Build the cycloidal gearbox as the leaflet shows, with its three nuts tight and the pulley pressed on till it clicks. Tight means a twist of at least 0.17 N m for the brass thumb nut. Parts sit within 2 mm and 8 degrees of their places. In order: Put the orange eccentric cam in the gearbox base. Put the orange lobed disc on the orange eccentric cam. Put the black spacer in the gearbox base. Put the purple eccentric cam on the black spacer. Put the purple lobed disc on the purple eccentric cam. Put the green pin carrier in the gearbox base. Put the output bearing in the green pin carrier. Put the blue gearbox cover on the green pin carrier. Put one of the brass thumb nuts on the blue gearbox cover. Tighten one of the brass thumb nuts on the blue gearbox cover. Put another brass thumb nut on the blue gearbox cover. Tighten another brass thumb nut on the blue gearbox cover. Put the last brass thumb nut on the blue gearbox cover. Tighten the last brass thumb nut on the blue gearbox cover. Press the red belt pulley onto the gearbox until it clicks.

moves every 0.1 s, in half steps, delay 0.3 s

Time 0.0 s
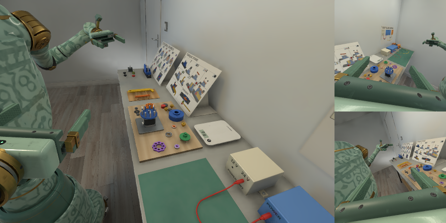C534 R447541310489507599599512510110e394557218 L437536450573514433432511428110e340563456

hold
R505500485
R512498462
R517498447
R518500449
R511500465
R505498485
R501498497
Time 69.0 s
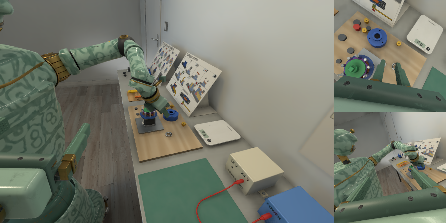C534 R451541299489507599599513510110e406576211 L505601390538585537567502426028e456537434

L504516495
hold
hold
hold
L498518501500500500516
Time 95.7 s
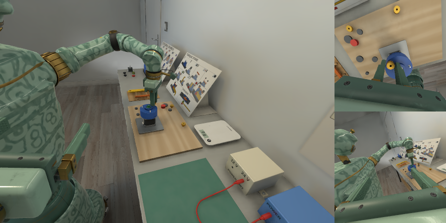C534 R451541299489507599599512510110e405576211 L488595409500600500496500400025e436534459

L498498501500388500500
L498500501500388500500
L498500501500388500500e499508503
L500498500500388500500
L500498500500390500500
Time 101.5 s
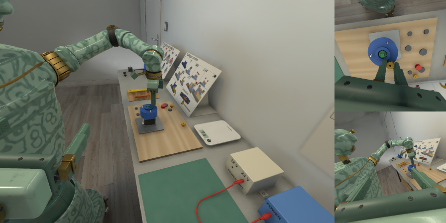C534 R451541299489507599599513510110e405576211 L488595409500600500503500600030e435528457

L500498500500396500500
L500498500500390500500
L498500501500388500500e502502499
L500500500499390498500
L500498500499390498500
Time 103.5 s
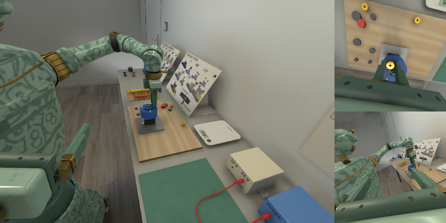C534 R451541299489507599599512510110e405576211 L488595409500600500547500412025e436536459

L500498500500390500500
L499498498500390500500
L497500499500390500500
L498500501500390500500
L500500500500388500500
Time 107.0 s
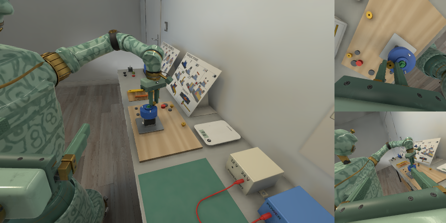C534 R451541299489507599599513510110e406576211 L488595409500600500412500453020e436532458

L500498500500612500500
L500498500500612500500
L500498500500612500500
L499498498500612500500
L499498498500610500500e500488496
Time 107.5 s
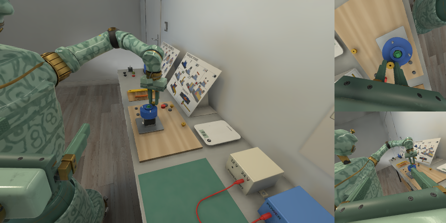C534 R451541299489507599599513510110e406576211 L488595409500600500414500551020e435530458

L497498499500610500500
L497498499500578500500
L497498499500534500500
hold
hold
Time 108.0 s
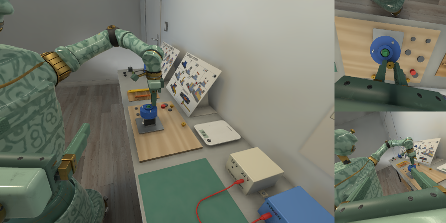C534 R451541299489507599599513510110e406576211 L488595409500600500497500600020e435528457

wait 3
L499498498500500500510
L499498498500500500505
hold
L498500501
L499500503500494500500
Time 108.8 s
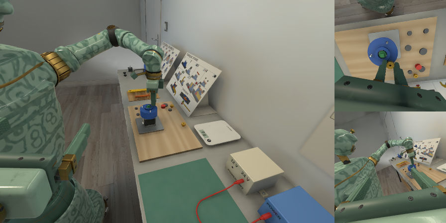C534 R451541299489507599599513510110e406576211 L488595409500600500505500600027e435528457

L498500501500458500500
L500498500500416500500
L500498500500394500500
L500498500500390500500e500500500
L498500501500390500500
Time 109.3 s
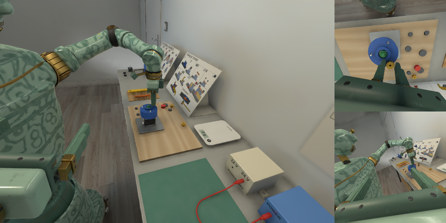C534 R451541299489507599599513510110e405576211 L488595409500600500483500599025e435529457

L498498501500390500500
L498500501500388500500
L500500500499390498500
L500498500499390498500
L497498499500388500500
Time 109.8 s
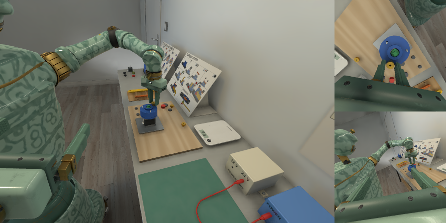C534 R451541299489507599599513510110e406576211 L488595409499600500407499537025e436530458

L497500499500388500500
L500500500500390500500e502502499
L500498500500390500500
L500498500500390500500
L498500501500390500500
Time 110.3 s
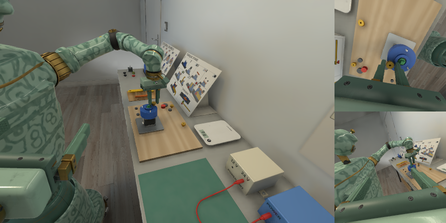C534 R451541299489507599599513510110e406576211 L488595409500600500420500439025e436533459

L498500501500388500500
L498498501500390500500
L497498499500390500500
L500498500502390499500
L500500500500388500500e503502498
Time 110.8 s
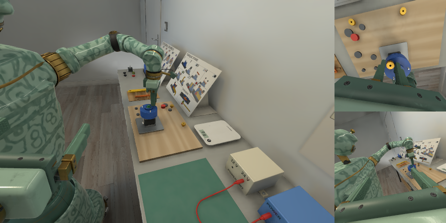C534 R451541299489507599599513510110e406576211 L488595409500600500511500401025e436535459

L500500500500388500500
L498498501500390500500
L498500501500390500500
L500500500500390500500
L499500498500388500500
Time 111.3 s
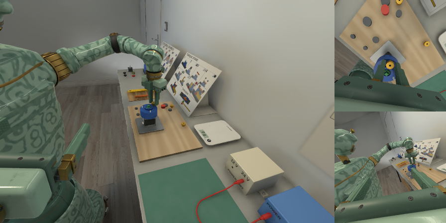C534 R451541299489507599599512510110e405576211 L488595409500600500591500458025e436537459

L497498499500388500500
L498498501500390500500e499508503
L500498500500396500500
L500500500500430500500
hold
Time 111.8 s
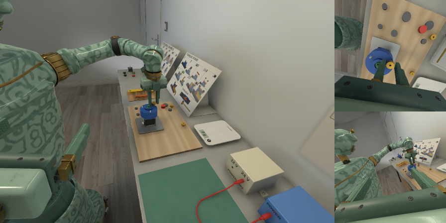C534 R451541299489507599599513510110e406576211 L488595409500600501583500556025e437540460

hold
hold
L499498498500500500484
hold
hold
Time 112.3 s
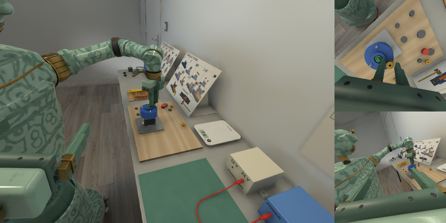C534 R451541299489507599599513510110e406576211 L488595409500600501554500584025e437541460

hold
L498498501499506498500
L498498501499542498500
L498498501500582500500
L500498500500606500500e499486498
L500498500500610500500
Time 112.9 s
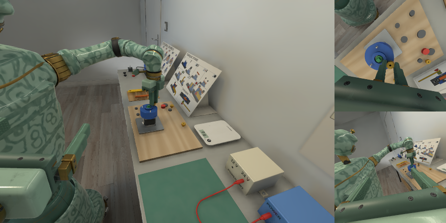C534 R451541299489507599599513510110e406576211 L488595409500600500558500582020e436541460

L500498500502612499500
L498498501502610499500
L498498501502610499500
L498498501500612500500e497484499
L500498500500610500500
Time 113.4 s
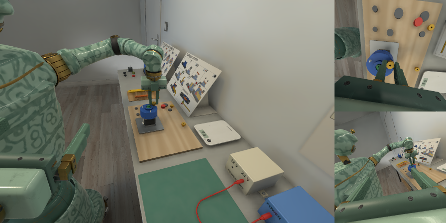C534 R451541299489507599599513510110e406576211 L488595409500600500600500498020e436538460

L500498500502608499500
L498498501502610499500
L498498501500612500500
L498498501500610500500
L498498501500610500500
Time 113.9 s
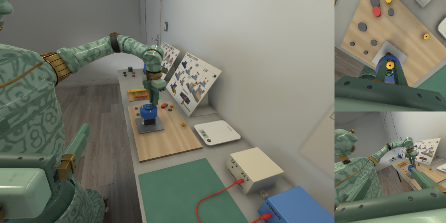C534 R451541299489507599599513510110e405576211 L488595409500600500550501414020e436536459

L500498500500610500500e498486497
L500498500500612500500
L500498500500610500500
L498498501500610500500
L498498501500612500500
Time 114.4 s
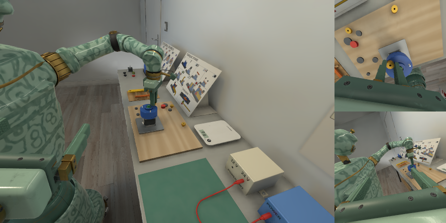C534 R451541299489507599599513510110e406576211 L488595409500600500452500412020e436533459

L498498501500612500500
L499498498500612500500e500486496
L499498498500610500500
L499498498500610500500
L498498501500612500500
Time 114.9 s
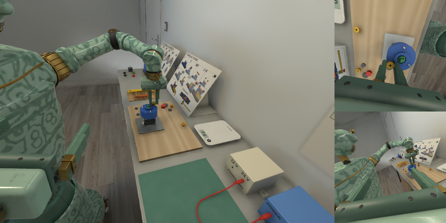C534 R451541299489507599599513510110e406576211 L488595409500600500400500496020e436531458

L498498501500610500500
L497498499500610500500
L499498498500610500500
L499498498500606500500e501490494
L499498498500570500500
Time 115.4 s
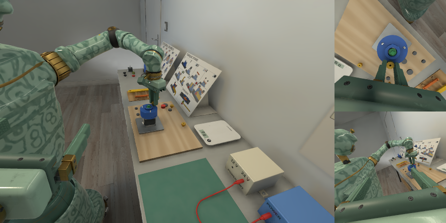C534 R451541299489507599599513510110e405576211 L488595409500600500444500583020e435529458

L497498499500528500500
hold
hold
L499498498500498500510
L499498498500498500505
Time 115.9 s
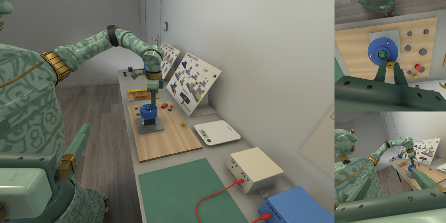C534 R451541299489507599599513510110e405576211 L488595409500600500504500600020e435528457

L498498501500494500500
L498500501500460500500
L498500501500420500500
L500498500500400500500
L500498500500396500500
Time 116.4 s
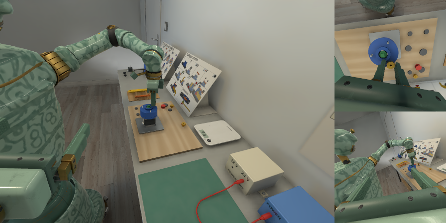C534 R451541299489507599599513510110e405576211 L488595409500600500498500600025e435528457

L498500501500394500500e502502499
L498500501500394500500
L500498500499394498500
L500498500499394498500
L498498501500396500500
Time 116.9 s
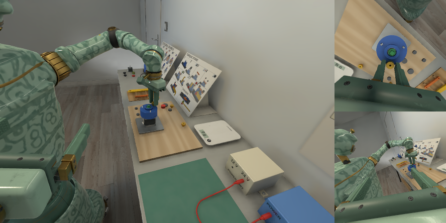C534 R451541299489507599599513510110e405576211 L488595409499600500419499558025e436530458

L497500499500394500500
L499500498500394500500
L500500500500394500500e502502499
L498498501500394500500
L498498501500394500500
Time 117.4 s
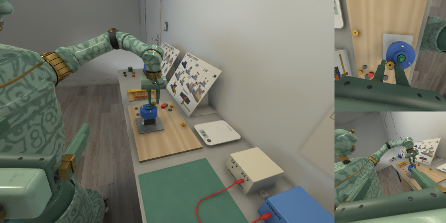C534 R451541299489507599599513510110e405576211 L488595409500600500406500465025e436533458

L498500501500394500500
L500500500500394500500
L500498500500396500500
L500498500500394500500
L500498500500394500500e501504502
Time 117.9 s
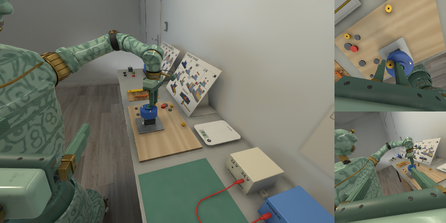C534 R451541299489507599599513510110e406576211 L488595409500600500477500403025e436534459

L498500501500394500500
L497500499500394500500
L497500499500394500500
L500498500500396500500
L500498500500394500500e503502498
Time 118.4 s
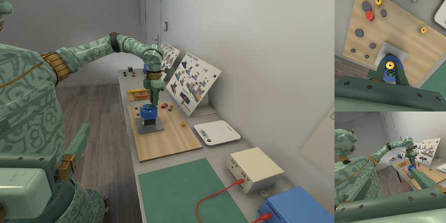C534 R451541299489507599599512510110e405576211 L488595409500600500569500427025e436537459

L500500500500394500500
L498500501500400500500
L498498501500434500500
L497498499500474500500
hold
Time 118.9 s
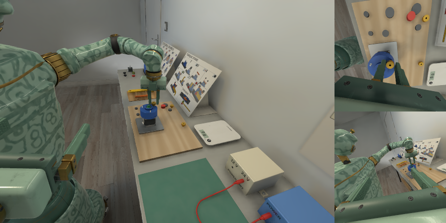C534 R451541299489507599599513510110e406576211 L488595409500600500599500516025e436539460

L500500500
L500500500500502500484
hold
hold
hold
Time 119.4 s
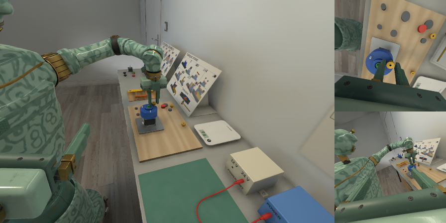C534 R451541299489507599599513510110e406576211 L488595409500600500593500536023e436539460

L500498500500504500500
L500498500500538500500
L500498500500580500500
L500498500500600500500
L500498500500604500500
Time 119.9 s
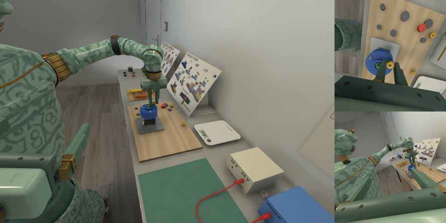C534 R451541299489507599599513510110e406576211 L488595409500600500597500525021e436539460

L498498501500604500500
L497498499500604500500e499486498
L497498499500606500500
L497498499500606500500
L497498499500606500500
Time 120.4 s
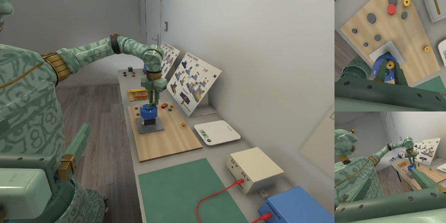C534 R451541299489507599599513510110e405576211 L488595409500600500576500436021e436537459

L497498499500606500500
L497498499500606500500e500488496
L497498499500604500500
L498498501500606500500
L498498501500606500500
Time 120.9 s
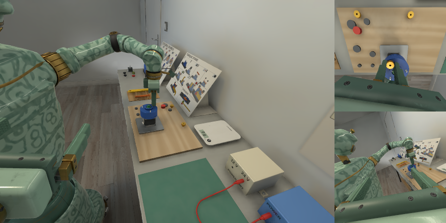C534 R451541299489507599599513510110e405576211 L488595409500600500489500401021e436534459

L498498501500604500500
L497498499500604500500
L497498499500604500500e498486497
L497498499500604500500
L498498501500606500500
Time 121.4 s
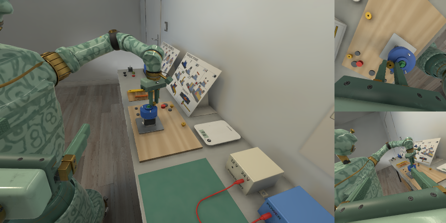C534 R451541299489507599599513510110e405576211 L488595409500600500412500453021e436532458

L498498501500606500500
L498498501500606500500
L497498499500602500500
L499498498500566500500
L498498501500526500500
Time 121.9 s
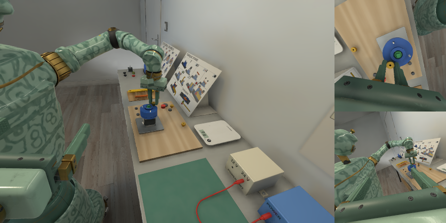C534 R451541299489507599599513510110e406576211 L488595409500600500412500547022e435530458

hold
hold
hold
L500498500
hold
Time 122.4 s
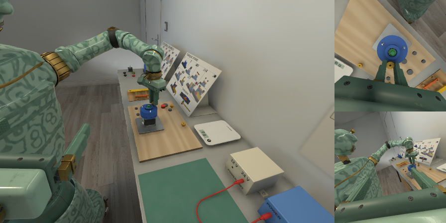C534 R451541299489507599599513510110e405576211 L488595409500600500429500571020e435530458

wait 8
L500498500500524500500
L500498500500544500500
L499498498500536500500
hold
hold
hold
hold
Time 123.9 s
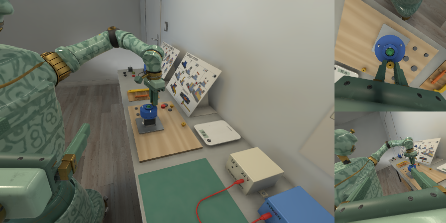C534 R451541299489507599599513510110e406576211 L488595409500600500446500584021e435529458

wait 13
L497500499500500500513
hold
L500498500
L503490505500494500500
L506474513500482500500e493484500
L519476531500464500500
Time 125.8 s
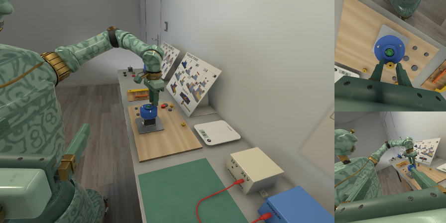C534 R451541299489507599599513510110e405576211 L488595409500600500446500584034e435529458

L534494552500446500500
L546514570500434500500
L551522579500432500500
L551528582502432499500
L551532582502432499500
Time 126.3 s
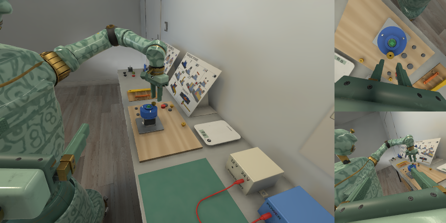C534 R451541299489507599599513510110e405576211 L493592418499600500423500563034e434529458

L552538581502432499500
L550544577502432499500
L542546564501438497500
L529542543501452497500
L515528524501470497500
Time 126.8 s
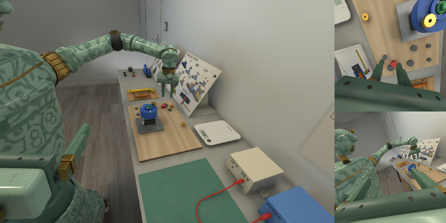C534 R451541299489507599599513510110e405576211 L507600439499600500400499505034e439536457

L505512508
L500502500500498500500
hold
hold
L500502500
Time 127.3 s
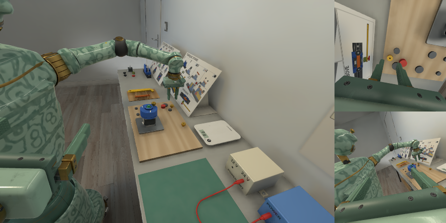C534 R451541299489507599599513510110e405576211 L512608448500600500403500474034e441540455

L499518503
L499536503
L498546501
L500542500
L500534500
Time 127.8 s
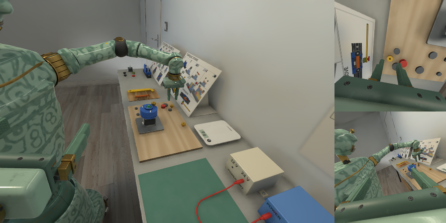C534 R451541299489507599599513510110e405576211 L512611448499600500403500475034e442542455

L498524501
L498512501
hold
hold
L499498498502500499476
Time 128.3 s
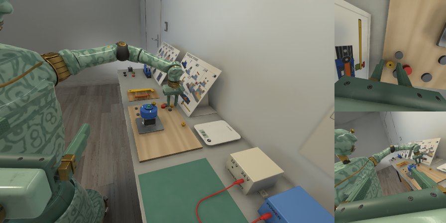C534 R451541299489507599599513510110e405576211 L512620448499600500403499475034e443546455

hold
hold
hold
L498494501500498500500
L497472495500486500500
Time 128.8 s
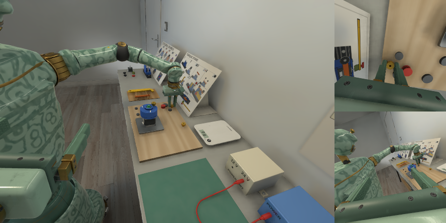C534 R451541299489507599599513510110e405576211 L512620448500600501403500475021e443546455

L493446488500470500500
L485430472500452500500
L476428458500440500500e480460510
L470434448498432501500e484462508
L467442443498430501500
L468448440499430503500
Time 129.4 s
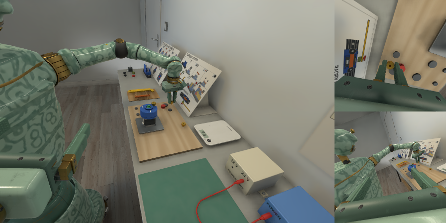C534 R451541299489507599599513510110e405576211 L510609443500600501414501450020e440539457

L468452440499432503500
L466458438500432500500
L466460438500432500500
L466464438498430501500
L466468438498430501500
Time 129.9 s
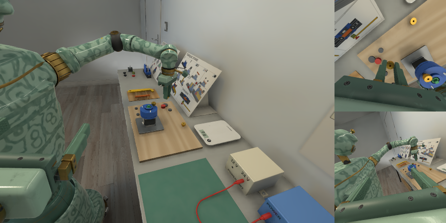C534 R451541299489507599599513510110e406576211 L502595428500600501461501408020e436533458

L466474438500432500500
L465478439500432500500
L466484441500430500500
L470490444498430501500
L472502447498432501500e516496483
